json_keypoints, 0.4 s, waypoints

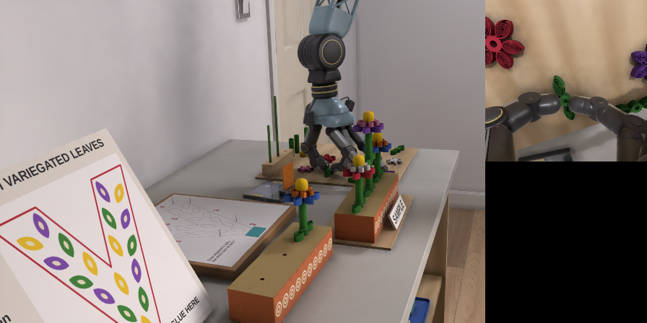R 596 146 15, -6 2 -100, -93 36 6, 9, tips 0 -19 158, 30 124 157, 0 13 160, -30 125 157. Camera 167 1375 442, 46 -84 -29, -89 -46 -7
{"arm": {"points": [603.5, 144.3, 135.2, 609.5, 141.1, 14.5, 582.5, 151.6, 16.4], "thumb": [0.0, -19.1, 158.2], "index": [30.3, 124.5, 157.2], "middle": [0.0, 13.2, 160.1], "ring": [-30.3, 124.7, 156.8]}}

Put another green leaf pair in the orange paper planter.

{"arm": {"points": [603.4, 144.3, 135.4, 605.3, 142.7, 15.0, 586.7, 150.0, 16.3], "thumb": [0.0, -17.2, 156.5], "index": [30.3, 119.5, 162.2], "middle": [0.0, 8.7, 157.8], "ring": [-30.3, 117.7, 162.8]}}
